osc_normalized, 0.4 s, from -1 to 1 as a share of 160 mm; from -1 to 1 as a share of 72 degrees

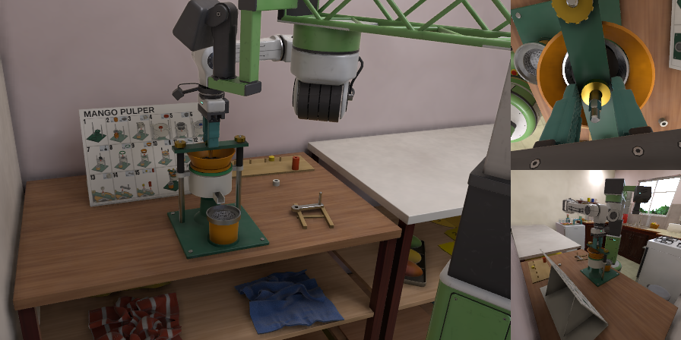R 665 -11 252, 0 1 -100, 86 -52 0, 35. Base. Camera -175 910 703, 55 -74 -40, -79 -61 4

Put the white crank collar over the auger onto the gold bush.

[0.003, 0.000, 0.036, 0.000, 0.000, 0.000, 0.16, 0.000, 0.000, 0.000]
